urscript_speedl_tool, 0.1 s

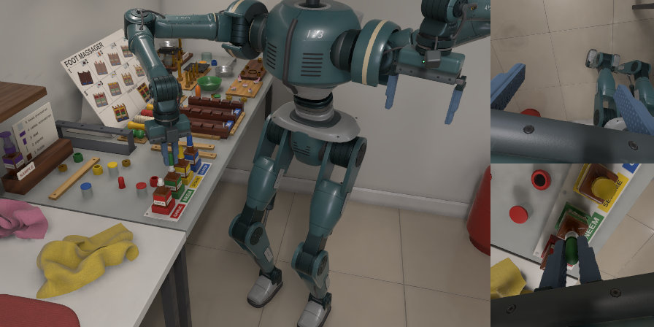R -200 631 1015, -1 100 0, 90 0 44, 14. L 357 380 811, 0 100 0, -82 0 57, 110. Base. Camera 753, 0 53 85, 100 -1 0

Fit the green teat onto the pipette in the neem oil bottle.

speedl(in_tool([-0.001, -0.004, 0.017, 0.00, 0.00, 0.00]), a=5) # right
rq_move(224) # right
speedl(in_tool([0.000, 0.000, 0.000, 0.00, 0.00, 0.00]), a=5) # left
rq_move(0) # left
set_base([0.000, 0.000, 0.00])
